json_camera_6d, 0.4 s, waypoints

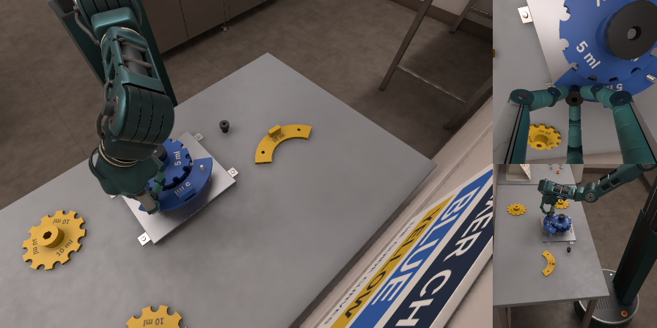R -193 65 530, 4 53 85, 100 -3 -2, 21, tips 0 -19 150, 15 9 152, -17 10 152. Base. Camera 575, -3 -53 -85
{"arm": {"position": [-0.193, 0.065, 0.530], "rotation": [-0.015, -0.847, 0.531, 0.999, -0.032, -0.024], "gripper": 0.021, "thumb": [0.000, -0.019, 0.150], "index": [0.015, 0.009, 0.152], "middle": [-0.017, 0.010, 0.152]}, "base": [0.000, 0.000, 0.000]}

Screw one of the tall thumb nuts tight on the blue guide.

{"arm": {"position": [-0.194, 0.064, 0.528], "rotation": [0.088, -0.847, 0.525, 0.996, 0.059, -0.072], "gripper": 0.028, "thumb": [0.000, -0.023, 0.149], "index": [0.018, 0.011, 0.151], "middle": [-0.020, 0.011, 0.152]}, "base": [0.000, 0.000, 0.000]}
